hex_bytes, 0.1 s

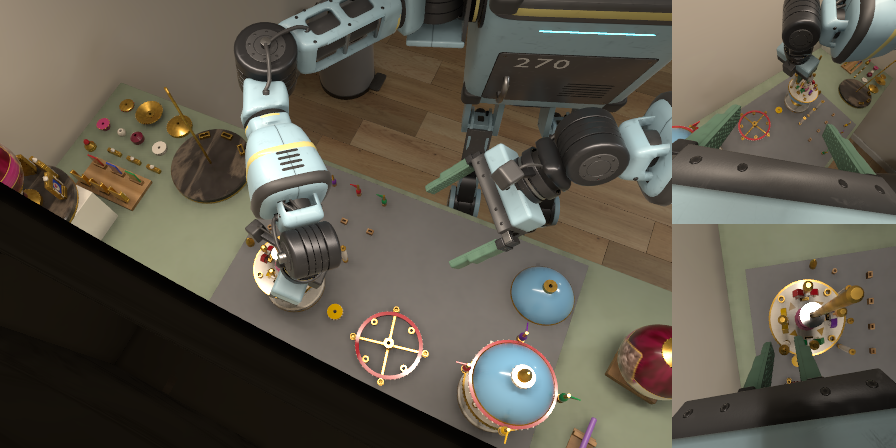R -166 865 288, -32 94 11, 34 1 94, 28. L 94 684 304, -75 64 -16, -20 0 98, 110. Base. Camera 1051, -9 91 41, 100 9 0

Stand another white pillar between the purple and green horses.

80E7F97C1800800800BEC800800800800800800000800800800
